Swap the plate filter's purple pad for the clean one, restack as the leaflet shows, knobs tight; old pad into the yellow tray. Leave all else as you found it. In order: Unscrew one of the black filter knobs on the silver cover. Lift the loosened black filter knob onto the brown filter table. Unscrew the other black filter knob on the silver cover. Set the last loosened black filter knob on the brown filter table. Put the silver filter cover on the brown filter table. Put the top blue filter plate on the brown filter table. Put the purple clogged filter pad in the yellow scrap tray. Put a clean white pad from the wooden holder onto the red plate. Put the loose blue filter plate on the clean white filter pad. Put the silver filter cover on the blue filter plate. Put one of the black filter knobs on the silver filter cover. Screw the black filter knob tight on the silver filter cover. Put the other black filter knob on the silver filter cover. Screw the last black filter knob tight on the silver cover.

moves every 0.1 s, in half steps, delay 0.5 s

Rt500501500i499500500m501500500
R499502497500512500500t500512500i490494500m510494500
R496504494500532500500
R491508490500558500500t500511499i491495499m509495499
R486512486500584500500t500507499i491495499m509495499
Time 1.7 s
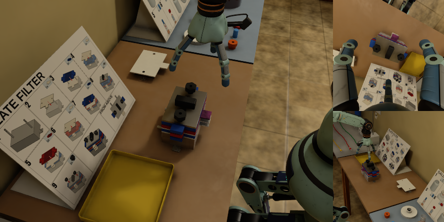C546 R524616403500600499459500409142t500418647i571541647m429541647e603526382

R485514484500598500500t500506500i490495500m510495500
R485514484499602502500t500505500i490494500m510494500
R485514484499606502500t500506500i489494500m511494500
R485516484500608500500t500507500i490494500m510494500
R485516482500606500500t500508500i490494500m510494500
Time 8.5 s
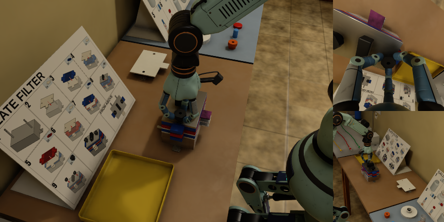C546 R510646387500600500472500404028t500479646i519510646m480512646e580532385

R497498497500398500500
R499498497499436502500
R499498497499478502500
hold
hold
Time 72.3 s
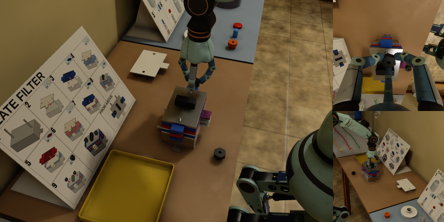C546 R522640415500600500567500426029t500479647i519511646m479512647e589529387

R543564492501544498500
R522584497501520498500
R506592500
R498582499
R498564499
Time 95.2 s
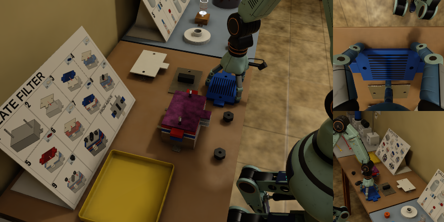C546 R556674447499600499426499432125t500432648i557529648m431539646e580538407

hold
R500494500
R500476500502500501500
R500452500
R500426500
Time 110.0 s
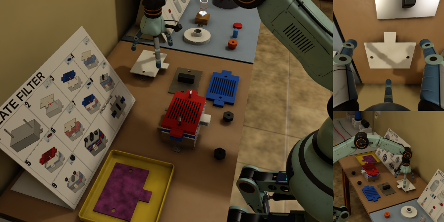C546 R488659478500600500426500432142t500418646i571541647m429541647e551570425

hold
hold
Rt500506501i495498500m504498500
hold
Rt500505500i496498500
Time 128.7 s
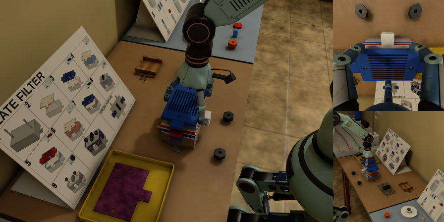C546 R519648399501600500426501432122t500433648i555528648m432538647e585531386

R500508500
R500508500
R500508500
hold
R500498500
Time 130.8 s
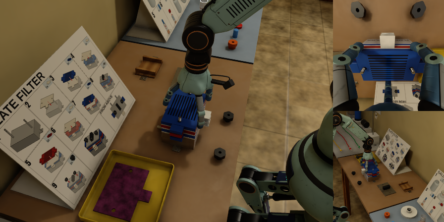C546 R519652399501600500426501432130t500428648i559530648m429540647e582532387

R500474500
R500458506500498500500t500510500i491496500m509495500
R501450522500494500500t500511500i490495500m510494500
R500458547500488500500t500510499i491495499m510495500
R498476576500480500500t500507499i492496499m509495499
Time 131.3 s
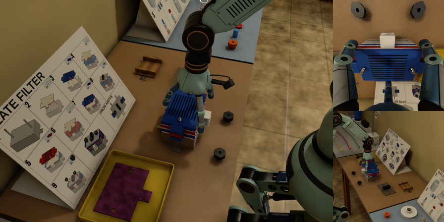C546 R519652399501600500426501432142t500419647i570540647m429541647e582532387

R498496593501476498500t500506499i492495499m509495499
R498502599501474498500t500505500i490494500m509494500
R497500601502474501500t500506500i490494500m510494500
R497500601502474501500t500507500i489494500m511494500
R498502599502474501500t500508500i490494500m510494500
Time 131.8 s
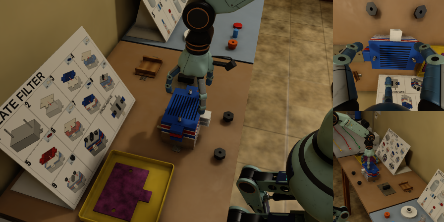C546 R519641407500600500431500427123t500431647i560535647m440535647e588530386

R498502599502472501500t500508500i490494500m510494500
R498508593502474501500t500508500i490494500m510494500
R499524580502478501500t500508500i490494500m510494500
R497546561502484501500t500508500i496498500m504498500
R498566535502492501500t500511500i496498500m504498500
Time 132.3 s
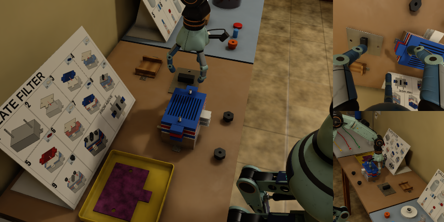C546 R518641434501600499451500413094t500440647i546526647m455526646e582533393

R499570515t500512500
R501554503t500501499i496498499m504498499
R501532498t500504499i491495498m509495498
R501514498t500501500i499499500m501499500
Rt500507499i496498499m503498499
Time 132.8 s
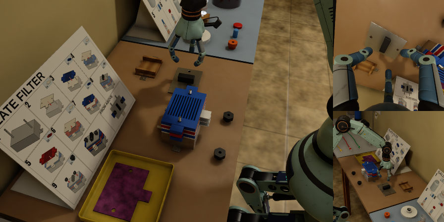C546 R518649455500600499470499405067t500453647i534519647m466519647e574540405

R500500500t500502501i504502501m496502501
Rt500502501
R498508499500498500500t500500501
R496524499501494498500
R496538499501494498500
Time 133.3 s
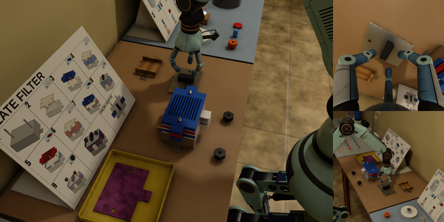C546 R518659456500600500470500405053t500461646i528516646m472516646e569544409

R497542501500496500500
R499538502
R500534500500498500500
R498524499
hold
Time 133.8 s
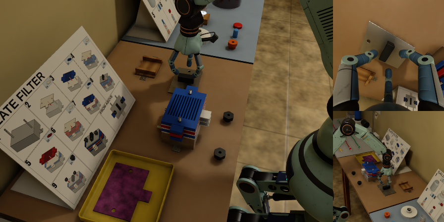C546 R517662456501600500472500404056t500464647i531518647m469518646e568545410

R500502500
Rt500505500i496498500m504498500
Rt500506500
Ri496498500m504498500
Rt500506500i496498500m504498500
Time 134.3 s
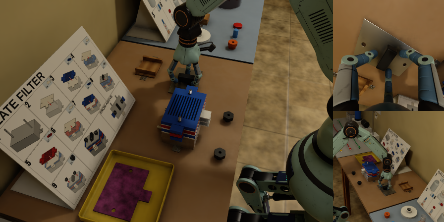C546 R517671456501600500474500403056t500464647i531518647m469518646e564549413

Rt500506500i496498500m504498500
Rt500506500i496498500m504498500
Rt500506500i496498500m504498500
Rt500501499i496497500m504498500
Rt500500499i496497500m504498500
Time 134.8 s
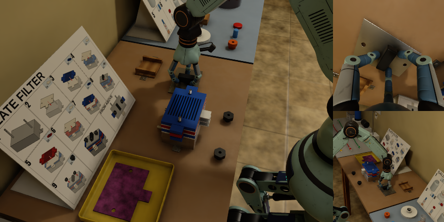C546 R517671456501600500474500403046t500469647i527516646m473516646e564549413

Ri496497500m504497500
Ri496497500m504497500
Ri501500500m504497500
Ri501500500m504497500
Rm505497500
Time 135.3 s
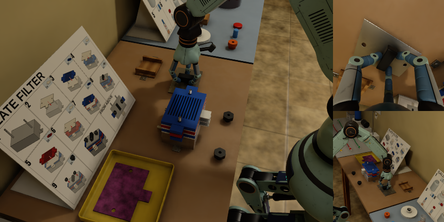C546 R517671456501600500474500403035t500474647i522513647m478513646e564549413

Rm505496500
Rm505496499
Rm506495499
Rm506495499
Rm506494499
Rm506494499
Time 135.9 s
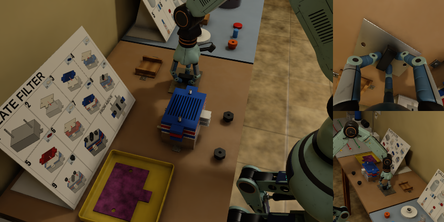C546 R517671456501600500474500403031t500473647i520512647m483511647e564549413

Rm507493498
Rt500501500m507493498
Rt500503499i497498499m506493496
Rt500510497i488494495m512489492
Rt500517493i481489490m519485485
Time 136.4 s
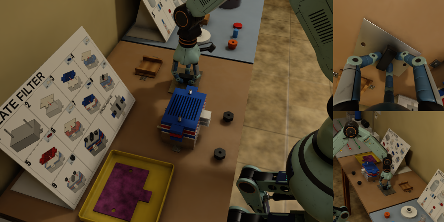C546 R517671456501600500474500403028t500473647i520512647m487510648e564549413

Rt500520492i481489489m520483484
Rt500520491i489490493m515483487
Rt500521491i492490495m513482489
Rt500519492i493489495m512482489
Rm512481489
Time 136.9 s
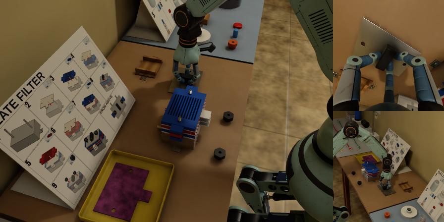C546 R517671456501600500474500403023t500473647i518510646m492509648e564549413

hold
Ri494488494m511480488
R502494501
R502486501t500520491m510480488
R499476502499500502500i494489495m509480489
R498466499
R500458500i495490495m507480490
R500460500
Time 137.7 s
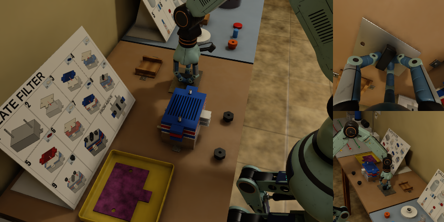C546 R517671456501600500474500403015t500473647i510508643m498507646e564549413

R500474500t500522490m505480490
hold
Ri496490496m505480491
hold
R500494500
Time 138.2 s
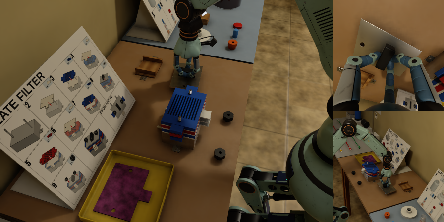C546 R517664456500600500474500403015t500472647i511506643m498506645e567547411

R500478500i497489496m504480491
R500458500
R503434499
R501416496
R498414476503500499500t500524489i498489496m504481492
R496424452503502499500
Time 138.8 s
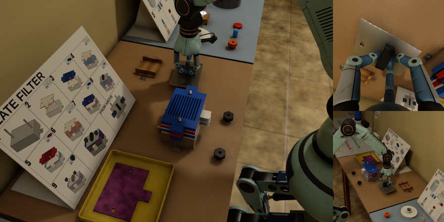C546 R517662456500600499474499403015t500472647i511506644m498506645e568546410

R495452426501504498500
R493478408501504498500
R490494399503504499500
R492496399502504501500
R492496399500504500500
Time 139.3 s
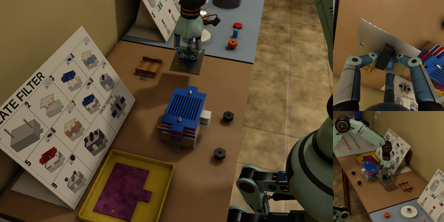C546 R517643452500600501474501403015t500471647i511505644m498505645e574539404

R493496402501504498500
R491496401503504499500
R492496404502504501500
R493496419500504500500
R494496440
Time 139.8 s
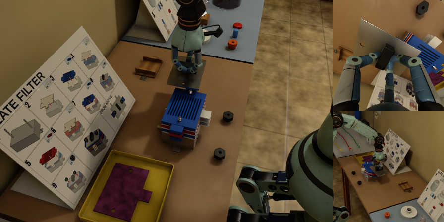C546 R515639427500600503470503405015t500472647i511505644m498505645e581533392

R498504465
R500510483
R500508494
hold
hold
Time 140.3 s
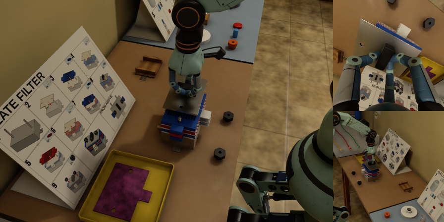C546 R513639402501600505466505406015t500472647i511505644m498505645e585531386

R500494500
hold
hold
R500498500500502500500
R499502497
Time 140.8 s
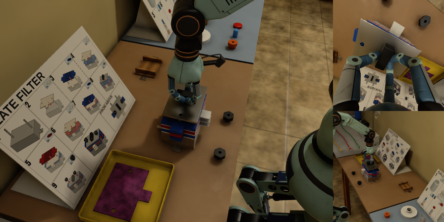C546 R513641399502600504466504406015t500472647i511505644m498505645e584531386

R499506497
R500506500
R502506501
R500506500
R500506500
R500506500
R503508499
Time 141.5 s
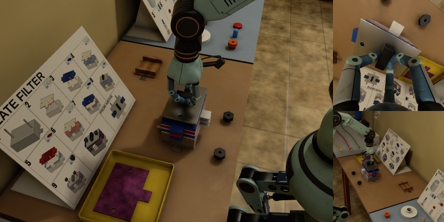C546 R512642398501600504466504406015t500472647i511505644m498505645e583531386

R501508498
R500504500
hold
hold
R500496500
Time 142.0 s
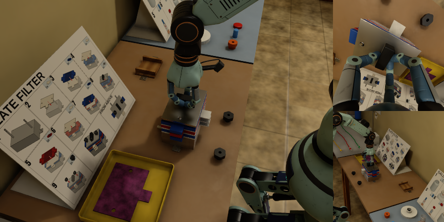C546 R512645399502600504466504406015t500472647i511505644m498505645e581532386

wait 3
R500500500t500522490i496494497m505486493
Rt500510497i499496499m503495498
Rt500499500i501500500m499500500
Rt500497500i503501500m497501500
Rt500495500i504502500m495501500
Rt500488499i514508501m479509500
Rt500488499i516510502m468513499
Rt500495499i513508502m473511500
Rt500504500i507505502m487505501
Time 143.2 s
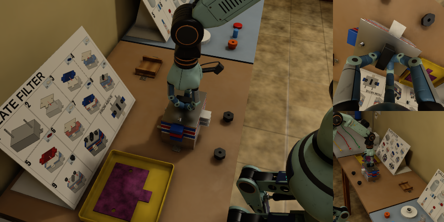C546 R512647399502600504466504406017t500471647i512506644m498507646e581532386

Rt500507500
Ri502501501m502499501
Ri501501500
Rt500501500
R500486500
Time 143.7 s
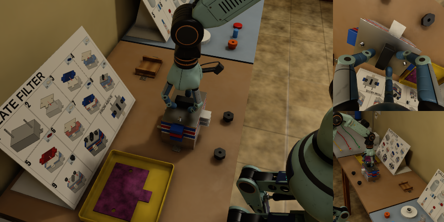C546 R512647399502600504466504406054t500458647i527515645m472517645e581532386

R502468501t500502500i499500500m501499500
R516462486500488500500t500504499i495497499m505497499
R535466468498470499500t500501500i499500500m501499500
R554476449498452499500
R568490435496438499500
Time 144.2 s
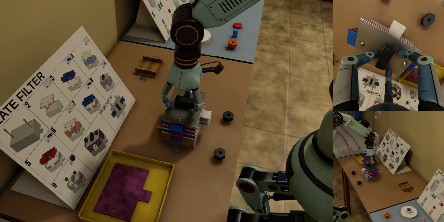C546 R512646399502600504466504406053t500465647i530517646m470517647e581532386

R574500431496430499500i501500500
R574504431496426499500
R564528440496438499500
R548558456496458499500
R527578472496476499500
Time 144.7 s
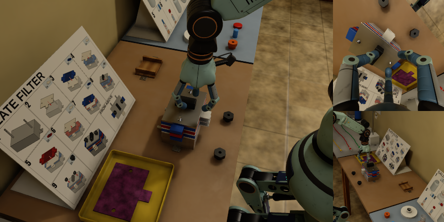C546 R521638390500600503492503400049t500467646i528517646m472516646e592528384

R510586489498490499500
R503574499
R500552500
R500528500
hold
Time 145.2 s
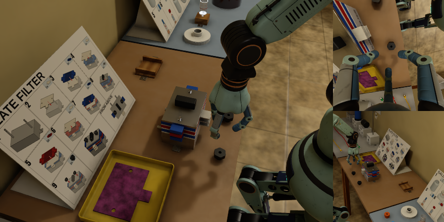C546 R538647375500600501545501411050t500467647i529516646m472516647e604526384

hold
R501514498500502500500
R501530498498504499500
R501534498498504499500
R501534498500504500500
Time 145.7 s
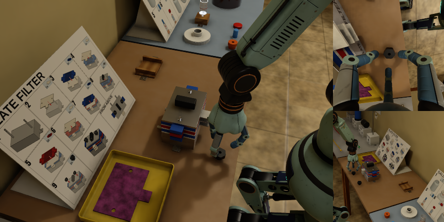C546 R539662374500600500547500412050t500467647i529516646m472516647e590529383

R501530498
R500524500
R500514500
hold
hold
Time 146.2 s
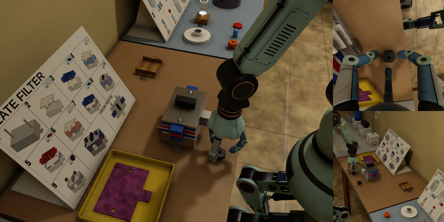C546 R539668374500600500544499410050t500467647i529516646m472516647e585530383

Rt500505500i496498500m504498500
hold
Rt500505500m504498500
Rt500505500i496498500m504498500
Rt500505500i496498500m504498500
Rt500505500m504498500
